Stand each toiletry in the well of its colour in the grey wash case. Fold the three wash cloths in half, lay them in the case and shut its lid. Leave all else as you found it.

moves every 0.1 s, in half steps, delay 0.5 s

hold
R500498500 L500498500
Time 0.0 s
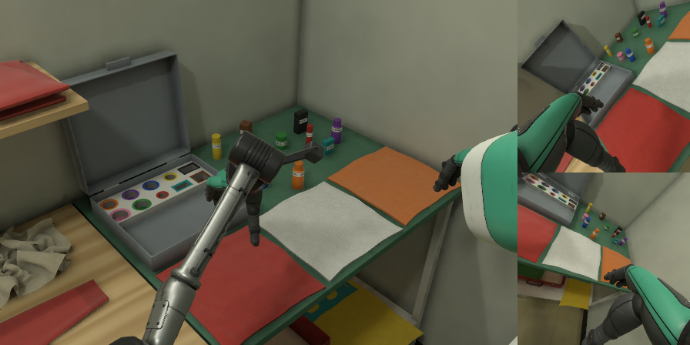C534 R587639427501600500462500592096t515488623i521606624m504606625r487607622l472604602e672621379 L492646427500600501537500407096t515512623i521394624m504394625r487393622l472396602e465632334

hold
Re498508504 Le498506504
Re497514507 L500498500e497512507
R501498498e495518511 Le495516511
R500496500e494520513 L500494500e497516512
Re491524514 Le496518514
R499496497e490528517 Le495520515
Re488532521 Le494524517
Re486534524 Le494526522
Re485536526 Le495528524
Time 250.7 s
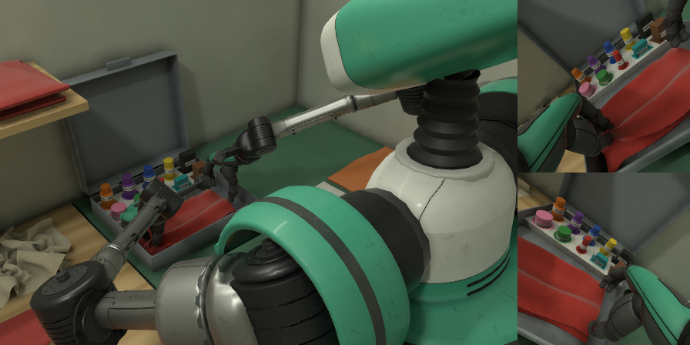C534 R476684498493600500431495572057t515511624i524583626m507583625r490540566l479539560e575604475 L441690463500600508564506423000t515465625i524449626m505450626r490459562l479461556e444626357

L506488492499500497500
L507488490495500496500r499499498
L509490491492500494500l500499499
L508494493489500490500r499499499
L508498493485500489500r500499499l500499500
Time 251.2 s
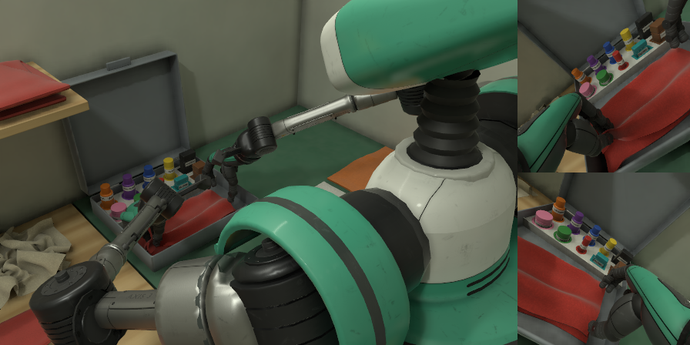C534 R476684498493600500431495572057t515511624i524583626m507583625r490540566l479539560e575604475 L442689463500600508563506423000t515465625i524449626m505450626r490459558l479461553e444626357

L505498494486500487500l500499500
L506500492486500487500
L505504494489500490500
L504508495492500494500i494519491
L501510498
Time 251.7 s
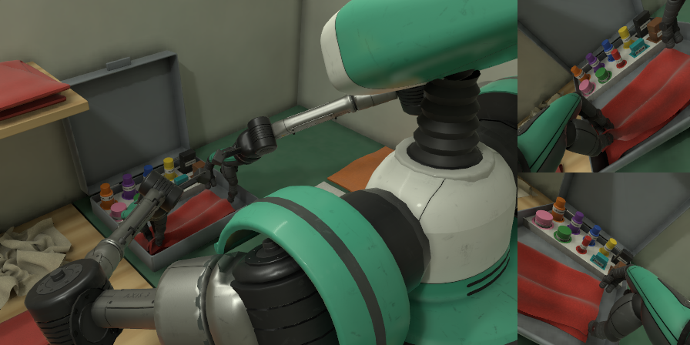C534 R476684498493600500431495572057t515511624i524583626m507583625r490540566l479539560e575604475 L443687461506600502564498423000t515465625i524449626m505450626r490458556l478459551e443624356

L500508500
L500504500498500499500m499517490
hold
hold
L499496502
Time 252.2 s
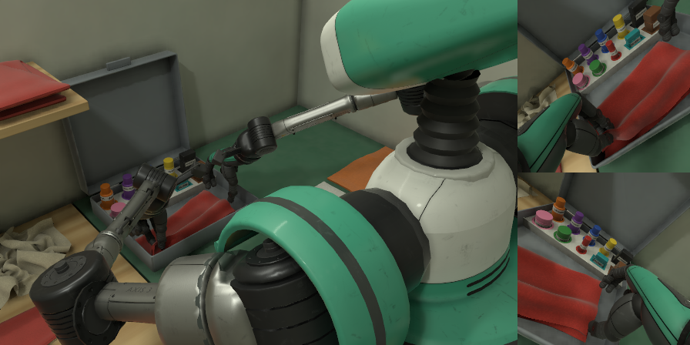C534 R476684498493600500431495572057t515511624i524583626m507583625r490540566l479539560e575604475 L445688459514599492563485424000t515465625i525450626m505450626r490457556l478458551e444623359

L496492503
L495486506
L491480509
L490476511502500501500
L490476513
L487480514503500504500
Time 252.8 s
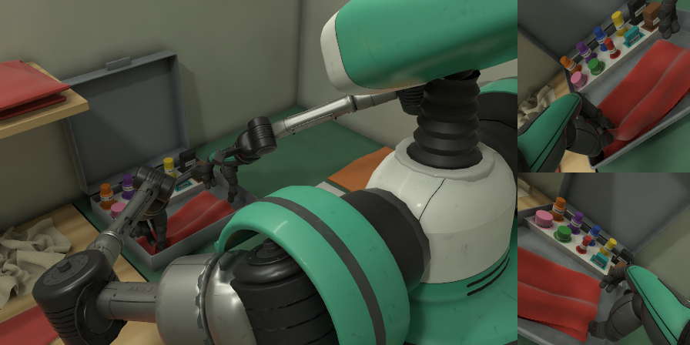C534 R476684498493600500431495572057t515511624i524583626m507583625r490540566l479539560e575604475 L445689459514599491563484424000t515465625i525450626m506450626r490457556l478458551e445624360

L486482516505500504500
L486484516506500505500e497490505
L486484516508500506500e496490503
L486486516508500506500
L486488516508500506500
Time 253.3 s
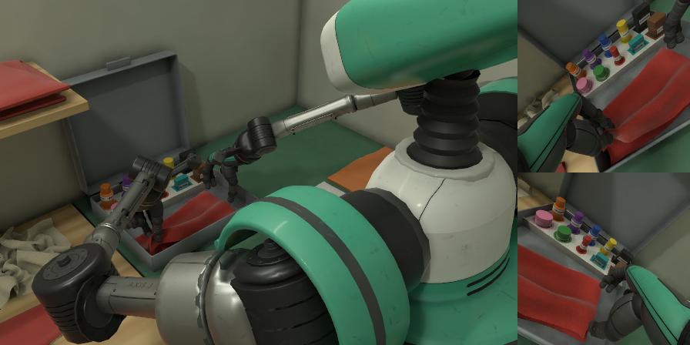C534 R476684498493600500431495572057t515511624i524583626m507583625r490540566l479539560e575604475 L443684461514599492563485424000t515465625i525450626m506450626r490457556l478458551e444622361

L490492513506500505500
L492494507505500504500
hold
hold
hold
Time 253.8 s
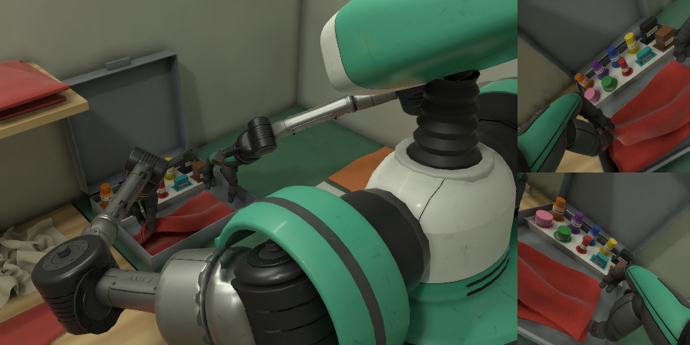C534 R476684498493600500431495572057t515511624i524583626m507583625r490540566l479539560e576604475 L439680466509600498563492423000t515464625i525450626m506450626r490457556l478458551e444620363

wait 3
L501500498
hold
hold
L500500500
hold
L504500497
L507502494498500499500
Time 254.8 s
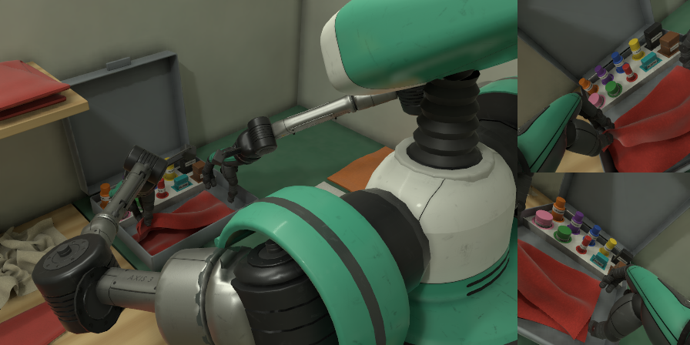C534 R476684498493600500431495572057t515511624i524583626m507583625r490540566l479539560e576604475 L437679468506600501564497423000t515464625i525450626m506450626r490457556l478458551e444620363

L509504491495500496500
L512506488494500495500
L516508485494500495500
L517508483492500494500
L517508483492500494500
L516508485494500495500
L516512485495500496500
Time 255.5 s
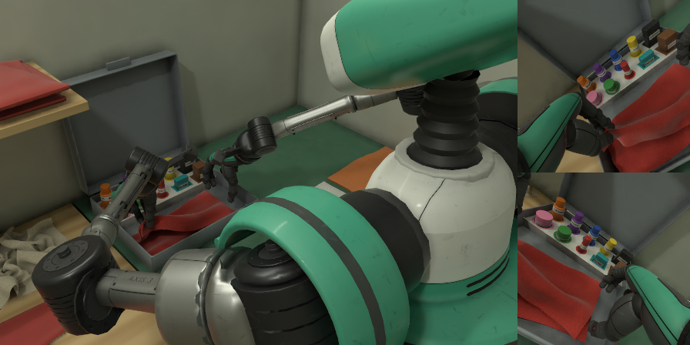C534 R476684498493600500431495572057t515511624i524583626m507583625r490540566l479539560e576604475 L439680466508600499564494423000t515464625i525450626m506450626r490457556l478458551e444620363

L516514485497500496500
L513516486
L510520487
L506522492498500499500
L504520497
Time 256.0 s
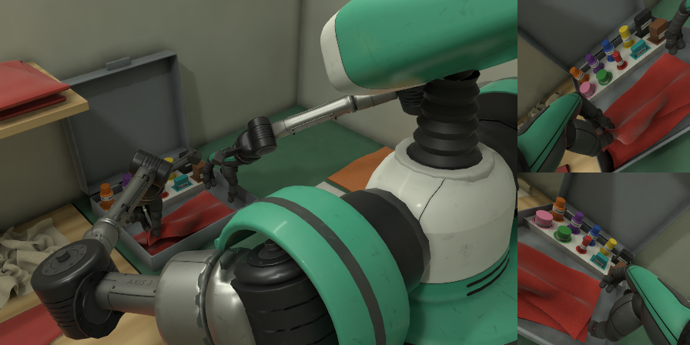C534 R476684498493600500431495572057t515511624i524583626m507583625r490540566l479539560e576604475 L443682462513599493563486424000t515465625i525450626m506450626r490457556l478458551e444621362

L502516501
L499512502
hold
hold
hold
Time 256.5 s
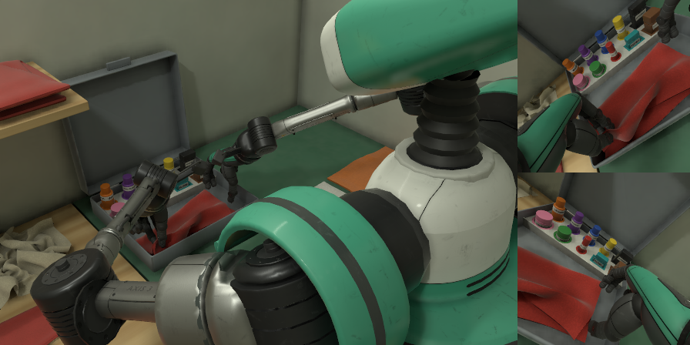C534 R476684498493600500431495572057t515511624i524583626m507583625r490540566l479539560e576604475 L445687459514599492563485424000t515465625i525450626m506450626r490457556l478458551e444623360

L500496500502500501500
L499490502
L497482505504500500500e493488497
L497474507506500501500
L494472508508500502500
L493468510508500502500
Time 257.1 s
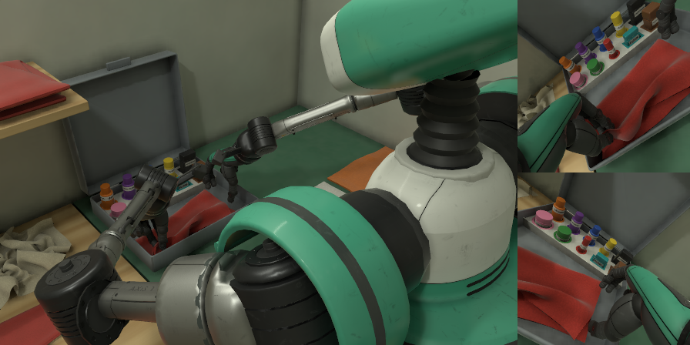C534 R476684498493600500431495572057t515511624i524583626m507583625r490540566l479539560e576604475 L445689459514599491563484424000t515465625i525450626m506450626r490457556l478458551e445624360

L495470511508500502500
L495472511508500502500
L494474513511500501500
L491472515511500501500
L491474515511500501500
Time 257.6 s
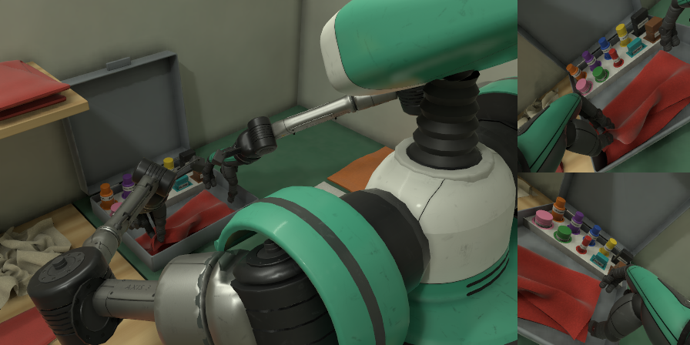C534 R476684498493600500431495572057t515511624i524583626m507583625r490540566l479539560e576604475 L444684461513599497563489423000t515464625i525450626m506450626r490457556l478458551e444622359

L491476514511500501500
L495484511509500500500
L497490507
L498494504
hold
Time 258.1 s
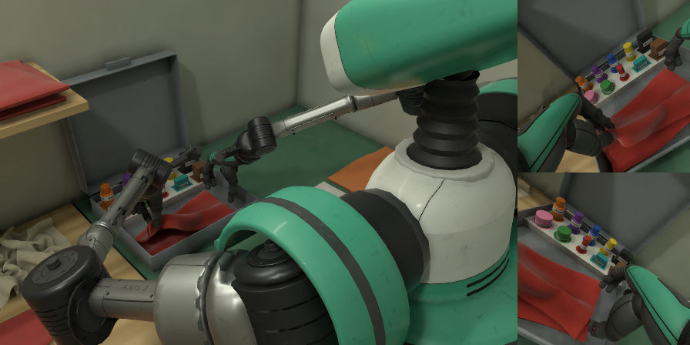C534 R476684498493600500431495572057t515511624i524583626m507583625r490540566l479539560e576604475 L443677465512599505563496423000t515464625i525450626m506450626r490457556l478458551e443621358

hold
hold
hold
R499500497t500505500i500496500m500496500
R497498492496500503500t500506500i500491500m500491500
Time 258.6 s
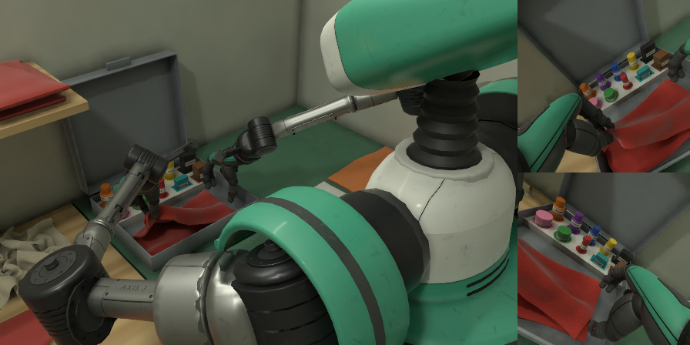C534 R476684498493600500431495572057t515511624i524583626m507583625r490540566l479539560e576604475 L441674468512599510563500423000t515464625i525450626m506450626r490457556l478458551e442620358

R493498486492500507500t500506500i500489500m500490500
R491498482490500511500t500504500i500495500m500495500e506500501
R490498480490500513500t500504500i500496500m500497500
R489498477490498513500t500504500
R488504474488498512500t500501500i500499500m499500500
R485508475489500510500t500505499i500497499m500497499r500500499
R486514478492500507500t500502500i500500499m500499501r500501500
R484516482t500504500i500498500m500499500
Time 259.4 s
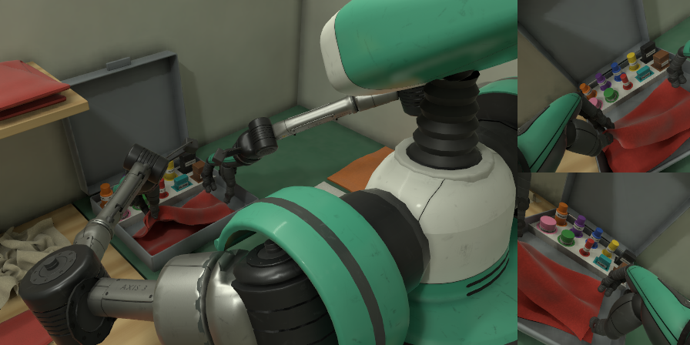C534 R475684495488599495431495572041t515517625i524573626m507573625r490540566l479539560e576604475 L441674467512599510563500423000t515464625i525450626m506450626r490457556l478458551e442620358

R486518482499500502500t500499500i500502500
R487518485t500499500m500501500
R492516489i500501500
R494510493
R497504496
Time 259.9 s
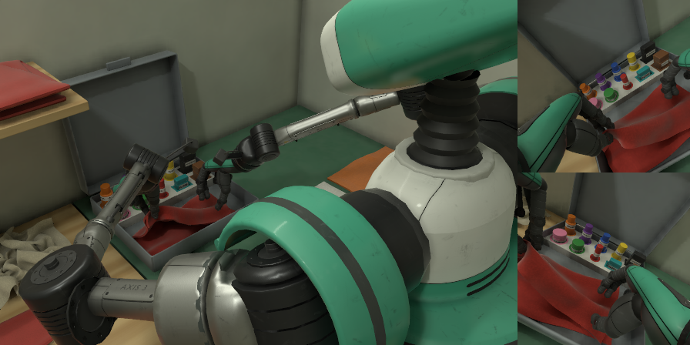C534 R471686489479597486431495572033t515522624i524570625m506571625r490540566l479539560e577607475 L441674467512599510563500423000t515464625i525450626m506450626r490457556l478458551e442620358

hold
hold
hold
Rt500505500i500496500m500495500
hold
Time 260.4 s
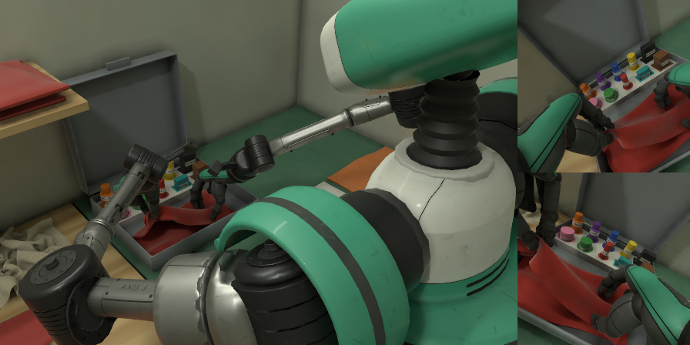C534 R468690486478597486431495572035t515522624i524572625m506572625r490541566l479539560e574610473 L441674467512599510563500423000t515464625i525450626m506450626r490457556l478458551e442620358

Rt500505500i500496500m500495500
Rt500504500i500496500m500495500
Rt500504500i500496500m500495500
Rt500504500i500496500m500495500
Rt500504500i500496500m500495500
Rt500504500i500495500m500495500
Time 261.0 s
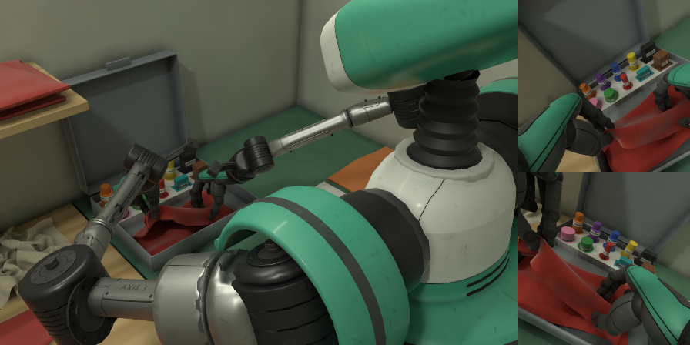C534 R468690486478597486431495572027t515526624i524568625m506568625r490541566l479539560e573610473 L441674467512599510563500423000t515464625i525450626m506450626r490457556l478458551e442620358

Rt500504500i500495500m500495500
Rt499504500i500495500m500495500
Rt499504500i500495500m500494500
Rt499505500i500495500m500494500
Rt500506500i500495500m500494499
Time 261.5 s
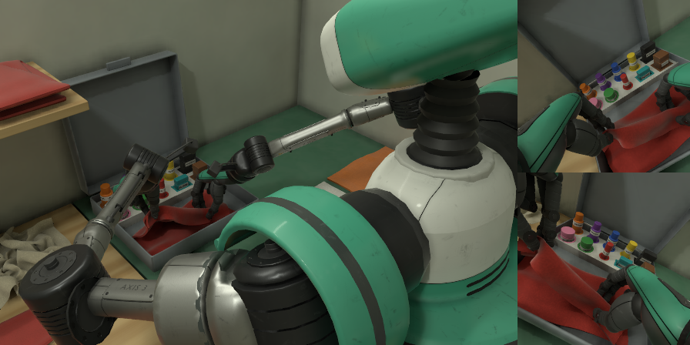C534 R468690486478597486431495572015t515531624i524562625m506560625r490541566l479539560e573610473 L441674467512599510563500423000t515464625i525450626m506450626r490457556l478458551e442620358

Rt500507499i500494500m500493499
Rt500503499i499493499m500493499
Rt499506498m500497498
Rt501520494i497492497m499491495r500500499l500500499
Rt502533487i496487494m498486491r500500497l500500497
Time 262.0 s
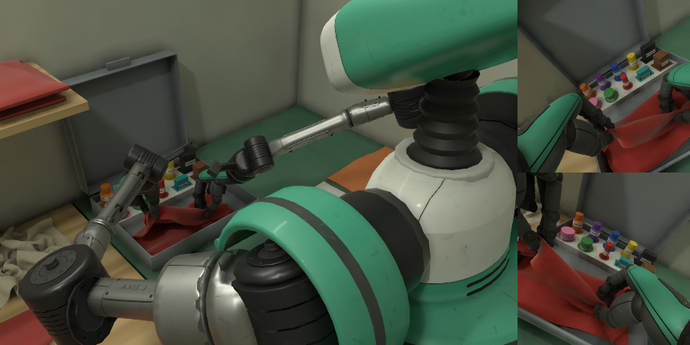C534 R468690486478597486431495572005t515535625i524555626m506554626r490541566l479539560e574610473 L441674467512599510563500423000t515464625i525450626m506450626r490457556l478458551e442620358

Rt504541481i495482492m497481489l501500497
Ri495481491r500500497
Rr500500497l501501498
Rm498482489l501501498
Rr500500497l500500498
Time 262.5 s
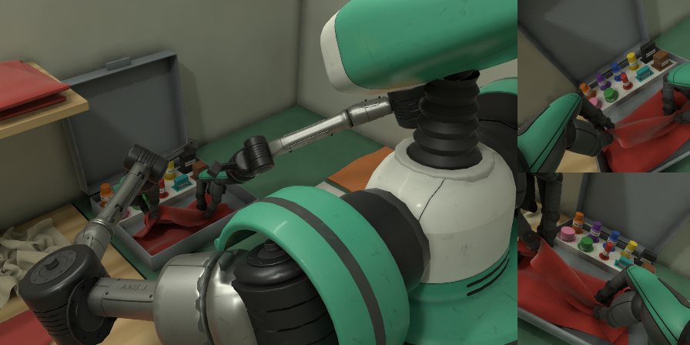C534 R468690486478597486431495572002t515534626i524552626m507552626r490541566l478539559e573610473 L441674467512599510563500423000t515464625i525450626m506450626r490457556l478458551e442620358

Rl500500498
Rr500501497l500500498
R502498501l500501498 L500498500
R501494503r500501498l500501498 L500494500
R501486503r500501498 L502486501
R503478504l500501499 L502480501
R505468504r499501499 L500476500
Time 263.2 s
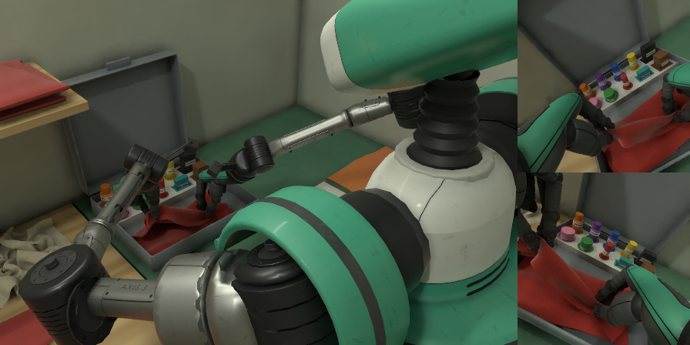C534 R468690486478597486431495572001t515536626i523553626m507552626r490540560l479540554e573610473 L441674467512599510563500423000t515464625i525450626m506450626r490457556l478458551e442620358

R504460506501500498500r499501499 L498474499
R505452509 L497474496
R506448507502500496500 L498476495
R507444510 L498478495
R506442507499498497500 L497478492
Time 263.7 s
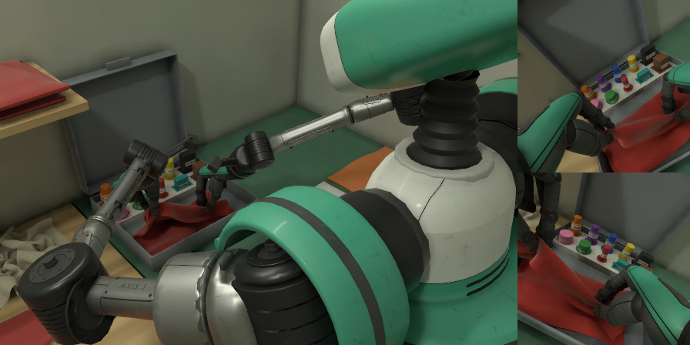C534 R468687486478597486431495572001t515536626i523553626m507552626r490542557l478541551e574609474 L442671468512599510563500423000t515464625i525450626m506450626r490457556l478458551e442619358

R506442507499498497500 L497480492
R506442507 L499478493e493486492
R506442507501500498500 L501476494e494484495
R505442504500500496500 L501470494
R505442503 L503460495
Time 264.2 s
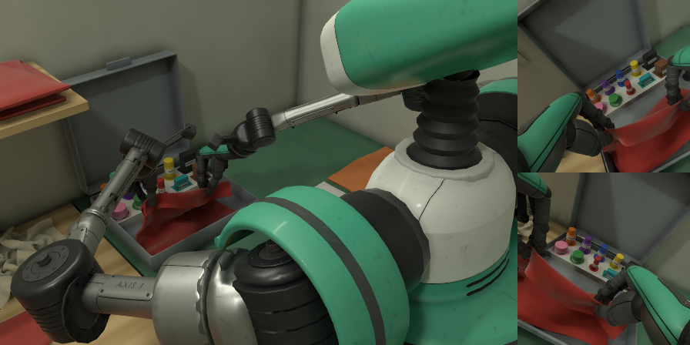C534 R470674489480597487431495572001t515536626i523553626m507552626r490543556l478542551e577602475 L441665467512599510563500423000t515464625i525450626m506450626r490457556l478458551e441617357

R506444501 L503452495500498500500
R506442501501500498500e511470501 L502448496
R506442501e504468500 L502444496
R506442501499500497500 L502442496
R504442500 L502442496
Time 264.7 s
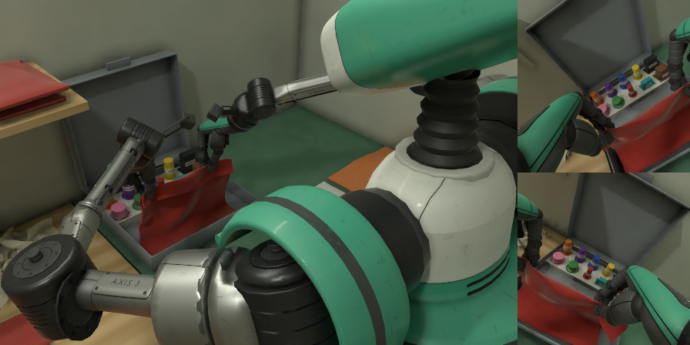C534 R471659490483598487430497572001t515536626i523553626m507551626r490543556l478542551e580595476 L441658465512599510563500422000t515464625i525450626m506450626r490457556l478458551e439614356

R504440500499500497500 L502442496
R507442499 L504442495e496472503
R510442493502500496500 L507446490499500497500e495472497
R513448486 L509448482
R516456475499500497500 L512456470499500497500
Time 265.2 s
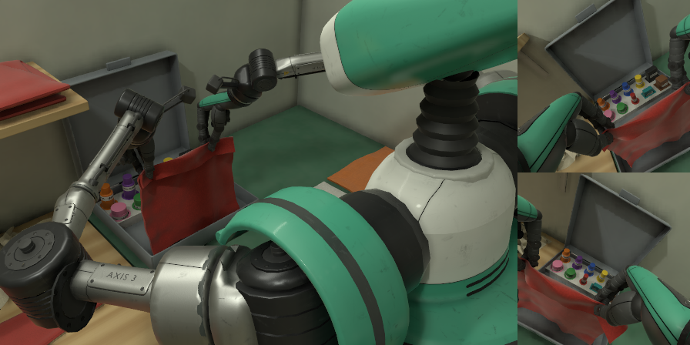C534 R472645489484598487430498572001t515536626i523553626m507551626r490543556l478542551e582588476 L442644465512599511564500423000t515464625i525450626m506450626r490457556l478458551e438610357

R521466464497500496500 L519466460
R525478456 L522478453499500497500
R527488453 L524490449
R527496453498500499500 L522496448499500497500
R525500456497500496500 L520500452497500496500
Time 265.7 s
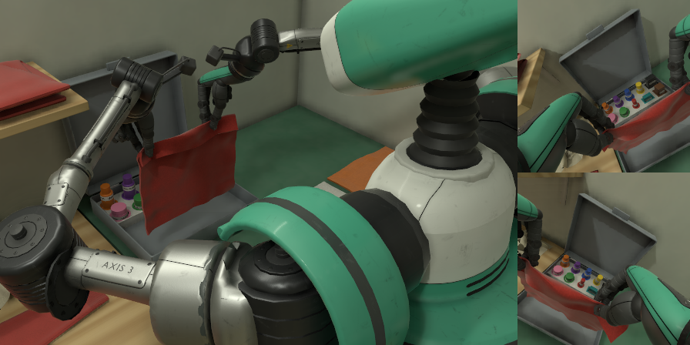C534 R474631487486598487430500572001t515536626i523553626m507551626r490543556l478542551e583582476 L445630462513599511564500423000t515464625i525450626m506450626r490457556l478458551e437604357

R520498463 L518500458
R516498470 L514500465499500497500
R513500477498500499500 L512500475
R509500486 L506500483499500497500
R505500494 L502500490
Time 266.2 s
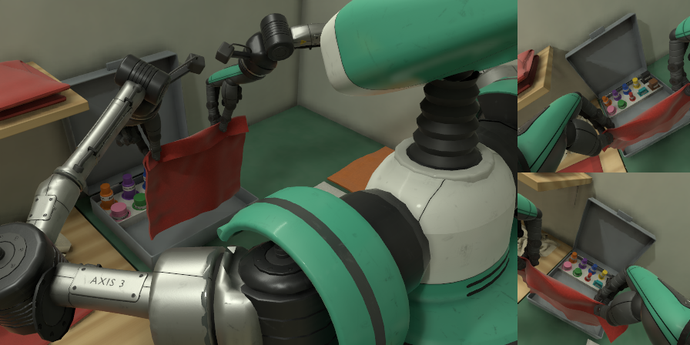C534 R480627475487598486430502572001t515536626i523553626m507551626r490543556l478542551e588579476 L450626450515598511564499423000t515464625i525450626m506450626r490457556l478458551e435603348

R503500499
hold
hold
hold
hold
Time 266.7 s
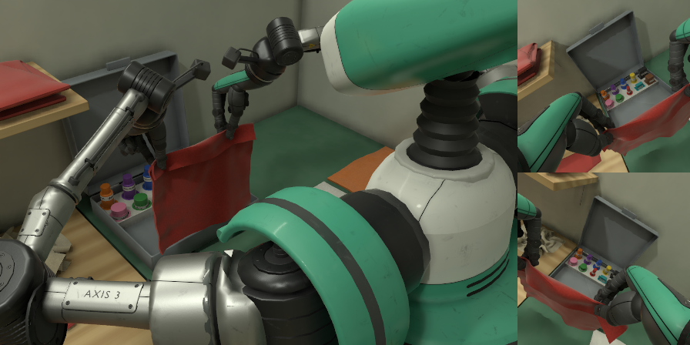C534 R483626468489598485430503572001t515536626i523552626m507551626r490543556l478542551e590578475 L454626444517598510564497423000t515464625i525450626m506450626r490457556l478458551e434604342

hold
hold
hold
hold
hold
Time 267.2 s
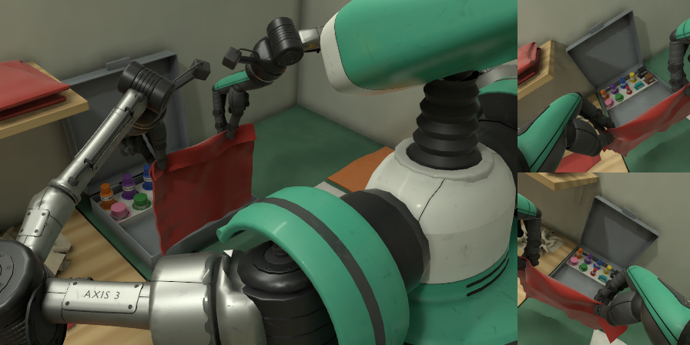C534 R483626468489598484430503572001t515536626i523552626m507551626r490543556l478542551e590578475 L454626443517598510564497423000t515464625i525450626m506450626r490457556l478458551e434604342

hold
hold
hold
hold
hold
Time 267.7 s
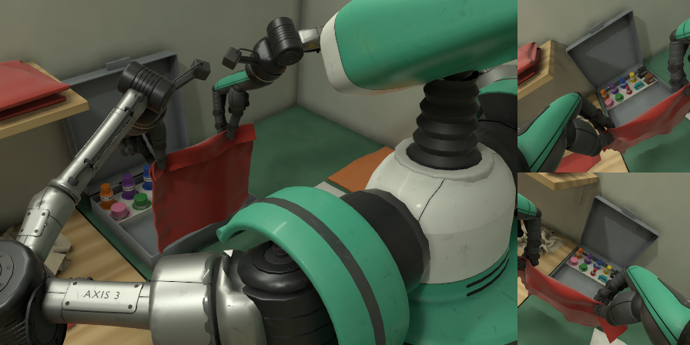C534 R483626468489598484430503572001t515536626i523552626m507551626r490543556l478542551e590578475 L454626443517598510564497423000t515464625i525450626m506450626r490457556l478458551e434604342

hold
hold
hold
hold
hold
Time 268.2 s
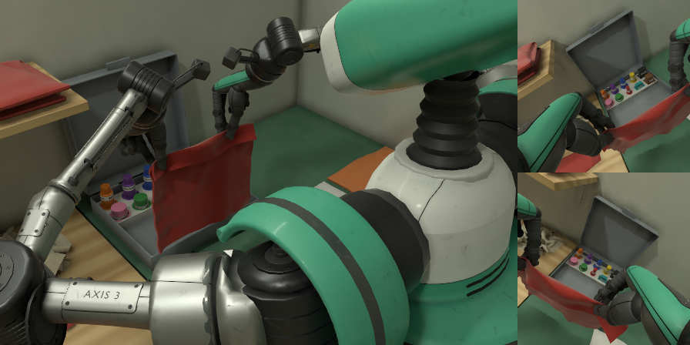C534 R483626468489598484430503572001t515536626i523552626m507551626r490543556l478542551e590578475 L454626443517598510564497423000t515464625i525450626m506450626r490457556l478458551e434604342

hold
hold
hold
hold
hold
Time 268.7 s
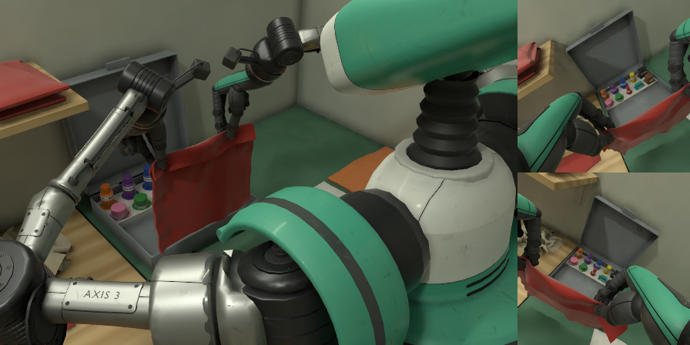C534 R483626468489598484430503572001t515536626i523552626m507551626r490543556l478542551e590578475 L454626443517598510564497423000t515464625i525450626m506450626r490457556l478458551e434604342

hold
hold
R501504503 L497506501
R500512504e496498498 L497512501
R497522507 L496524503
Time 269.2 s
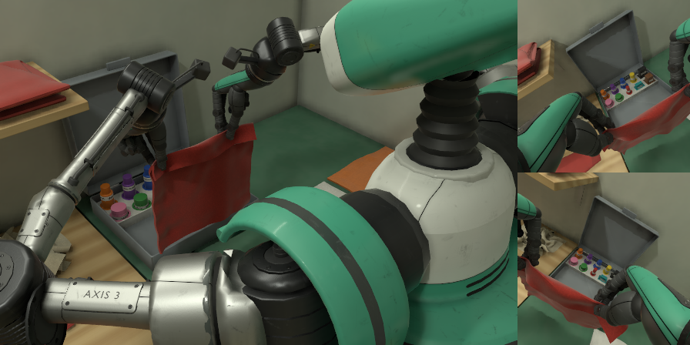C534 R483626468489598484430503572001t515536626i523552626m507551626r490543556l478542551e590578475 L454626443517598510564497423000t515464625i525450626m506450626r490457556l478458551e434604342

R495532511500502500500 L493532506
R494542513 L492542507e502508496
R494548513 L492548507
R495548511 L492550507
R496550509 L493550506
R499550506 L497550501
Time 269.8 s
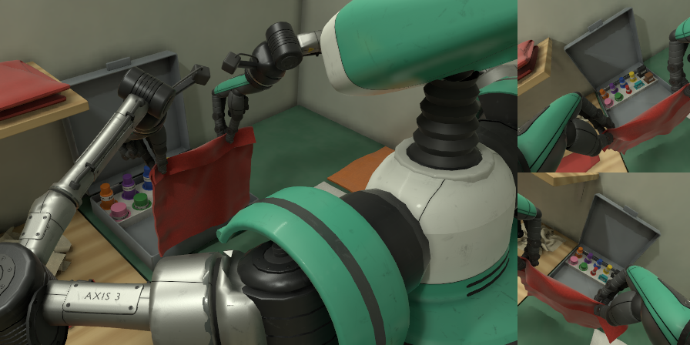C534 R483629469489598485430503572001t515536626i523552626m507551626r490543556l478542551e590578475 L453629444517598510564497423000t515464625i525450626m506450626r490457556l478458551e434604342

R504550500 L503550495
R511546490501502498500 L511546485
R517542482 L516540476
R523540475 L520538472
R524538476 L522538473498502499500
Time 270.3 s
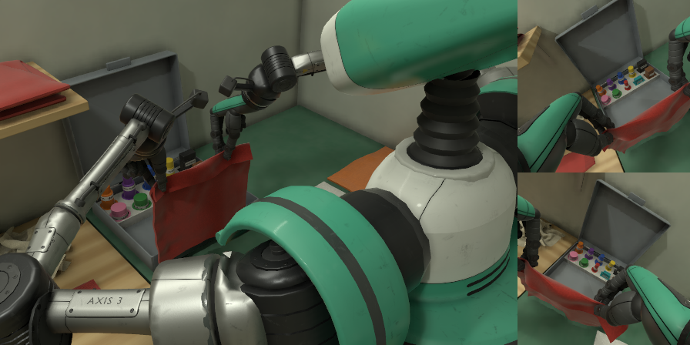C534 R481641471489598484431504572001t515536626i523552626m507551626r490543556l478542551e588583476 L452641446517598510564497423000t515464625i525450626m506450626r490457556l478458551e434608341

R524536476498500499500 L522536473
R525536474 L523536471498500499500
R525536474 L523536471
R525536474 L523536471
R525536474 L523536471498500499500e502504481
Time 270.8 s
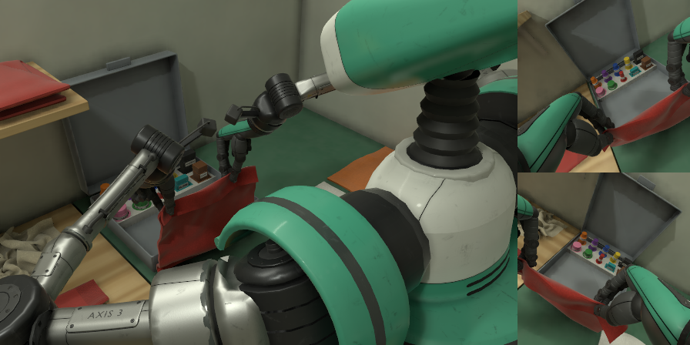C534 R485652467490598485431504572001t515536626i523552626m507551626r490543556l478542551e589587477 L456652442517598510564497423000t515464625i525450626m506450626r490457556l478458551e435612337

R525536474 L523536471
R525538474499500497500 L523536471
R525538474 L524536472498500499500
R525536474 L523536471
R525536474e506512501 L523536471
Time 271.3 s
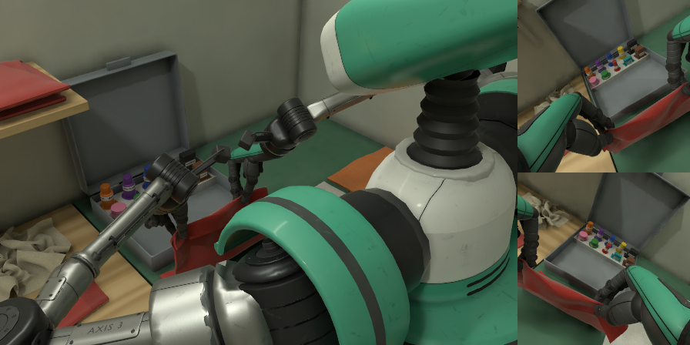C534 R491661460490598484431505572001t515536626i523552626m507551626r490543556l478542551e592591477 L462661435518598509563496423000t515464625i525450626m506450626r490457556l478458551e436616332

R525538474498500499500 L523536471498500499500
R525536474 L523536471
R525534474 L523534471
R528534473 L523534469
R529534472498500499500 L526534468498500499500
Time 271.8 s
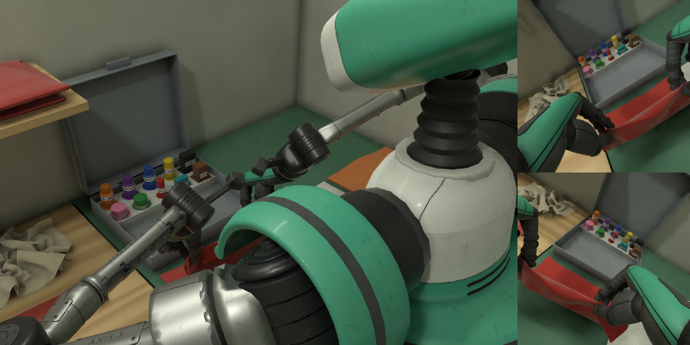C534 R497670453491598484431506572001t515536626i523552626m507551626r490543556l478542551e593596477 L468670428518598508564495423000t515464625i525450626m506450626r490457556l478458551e437618328

R530532470 L526530468
R530530470499500497500 L527528466498500499500
R530526470 L527526466496500498500e502502486
R527522471 L524522467
R525518474498500499500 L520518472498500499500
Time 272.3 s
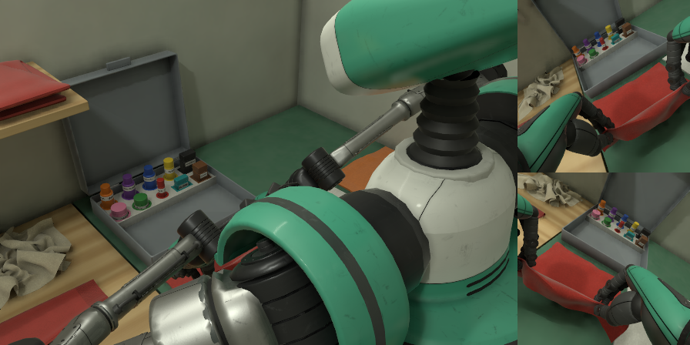C534 R503679446491598483431507572001t515536626i523552626m507551626r490543556l478542551e595600477 L474679421519598508563494423000t515464625i525450626m506450626r490457556l478458551e438621324

R520514481 L517514477
R512508488 L509508485
hold
R503502499
hold
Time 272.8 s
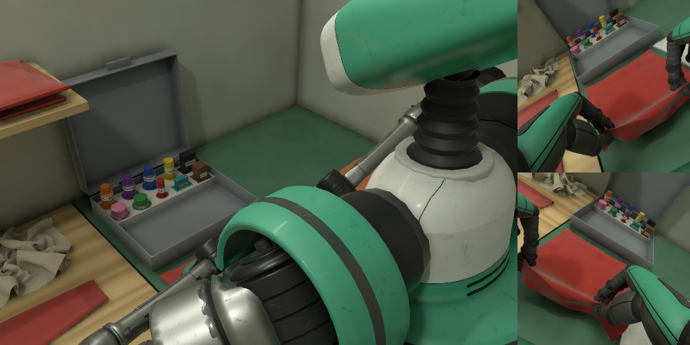C534 R510685438492598482431508572001t515536626i523552626m507551626r490543556l478542551e596605476 L481685413520598506563492423000t515464625i525450626m506450626r490457556l478458551e440623320

hold
R503502499t504535484i496484493m498485491r500500501 L502502496t504468485i494516493m499514491r500500501l500500501
R505502498t502517493i500499499m499498496r501498503l501499503 Lt502484494i497502498m500501496r500501504
R506502496t501496498i502511499m500513499r500499505l501498507 L503502493t501504499i500488501m501485500r500502508l501502504
R506504496t501488499i503515500m500517500r500499505l500498505 L504502491t501512500i501484500m501482500r500501506l501503507
R506504496t500485499i502516499m500517500 Lt500515501i500484499m500484500l501502506
R504502495t499489500i501509499m500509500r500500502l500500502 L504502497m500491500r500500502
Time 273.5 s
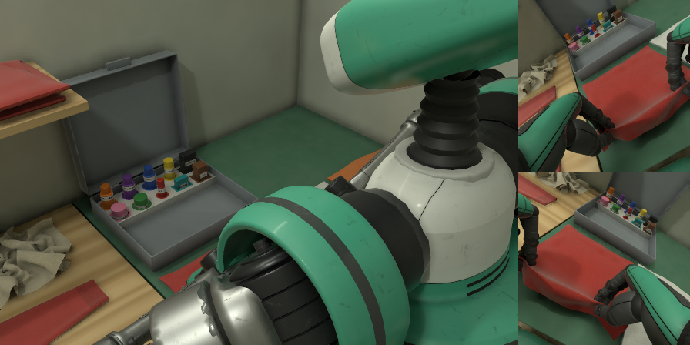C534 R512686436492598481431509572001t515536626i523552626m507551626r490543556l478542551e597606476 L483686411520598506563492423000t515464625i525450626m506450626r490457556l478458551e440624319

Rt500496500i501502499m500502500r500500502 Lt500503500i500497499m500498500r500500502l500500502
Rt500500501r500500502
Rr500500502l501500501 Lr500501501
Rr500500502 Li500501500r500501501
hold
